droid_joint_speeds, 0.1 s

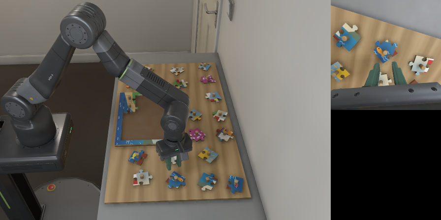R joints 16 49 75 0 57 54, 585 -217 85, 0 1 -100, -94 -34 0, 27. Torso joints 506. Base. Camera 521 -913 975, 4 74 -67, 100 -6 -1

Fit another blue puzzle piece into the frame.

[0.07, 0.09, -0.12, 0.00, 0.03, -0.07, 0.75, 0.000, 0.000, 0.000, 0.00]
